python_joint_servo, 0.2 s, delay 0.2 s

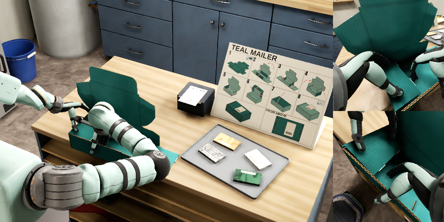R joints 66 39 -60 105 89 -95 100, 451 -27 27, -38 18 -91, 92 15 -36, 67, tips 13 -4 104, 17 76 106, 4 74 104. L joints 73 60 -75 115 56 -44 110, 501 55 80, -5 -60 -80, -100 8 -1, 70, tips 11 9 102, 17 -73 105, 5 -75 104. Torso joints 257. Base. Camera -513 -867 1178, 68 39 -62, 48 -88 -2
right.servo_j([1.150, 0.676, -1.043, 1.826, 1.550, -1.656, 1.748])
right.gripper.move(0.067)
right.move_thumb(0.013, -0.004, 0.104)
right.move_index(0.017, 0.076, 0.106)
right.move_middle(0.004, 0.074, 0.104)
left.servo_j([1.268, 1.050, -1.313, 2.001, 0.973, -0.763, 1.914])
left.gripper.move(0.070)
left.move_thumb(0.011, 0.009, 0.102)
left.move_index(0.017, -0.073, 0.105)
left.move_middle(0.005, -0.075, 0.104)
torso.move(0.257)
base.move(0.000, 0.000, 0.000)

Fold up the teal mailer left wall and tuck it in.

right.servo_j([1.144, 0.672, -1.046, 1.815, 1.555, -1.651, 1.741])
right.gripper.move(0.070)
right.move_thumb(0.012, -0.003, 0.105)
right.move_index(0.017, 0.077, 0.106)
right.move_middle(0.003, 0.082, 0.105)
left.servo_j([1.490, 1.014, -1.457, 1.751, 1.825, -0.767, 1.039])
left.gripper.move(0.000)
left.move_thumb(0.015, -0.044, 0.096)
left.move_index(0.017, -0.047, 0.101)
left.move_middle(0.003, -0.059, 0.103)
torso.move(0.256)
